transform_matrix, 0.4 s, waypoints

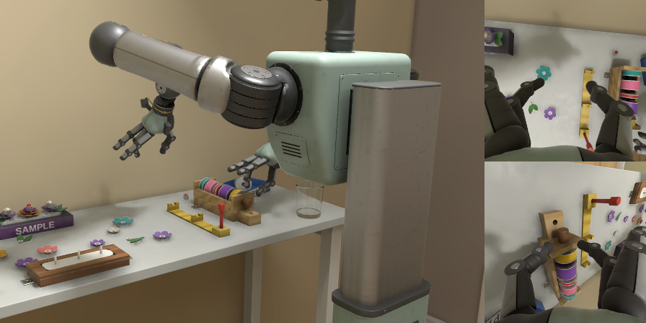R 480 -130 105, 0 57 -82, 0 82 57, 38, tips 0 -29 145, 23 99 132, 0 27 146, -23 99 132. L 648 134 218, 47 -1 -88, -1 -100 1, 68, tips 0 44 145, 23 -103 129, 0 -42 146, -23 -102 129. Base. Camera -819 980 585, 75 -62 -23, -63 -78 3
right matrix: -1.000 0.000 0.005 0.480 0.003 0.821 0.571 -0.130 -0.004 0.571 -0.821 0.105; gripper: 0.038; thumb: 0.000 -0.029 0.145; index: 0.023 0.099 0.132; middle: 0.000 0.027 0.146; ring: -0.023 0.099 0.132
left matrix: 0.882 -0.005 0.472 0.648 -0.001 -1.000 -0.009 0.134 0.472 0.008 -0.882 0.218; gripper: 0.068; thumb: 0.000 0.044 0.145; index: 0.023 -0.103 0.129; middle: 0.000 -0.042 0.146; ring: -0.023 -0.102 0.129
base: 0.000 0.000 0.000

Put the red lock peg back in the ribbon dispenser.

right matrix: -0.995 -0.096 -0.020 0.469 -0.094 0.883 0.460 -0.106 -0.026 0.459 -0.888 0.133; gripper: 0.031; thumb: 0.000 -0.023 0.144; index: 0.023 0.102 0.130; middle: 0.000 0.020 0.145; ring: -0.023 0.101 0.130
left index: 0.023 -0.102 0.130; middle: 0.000 -0.041 0.146
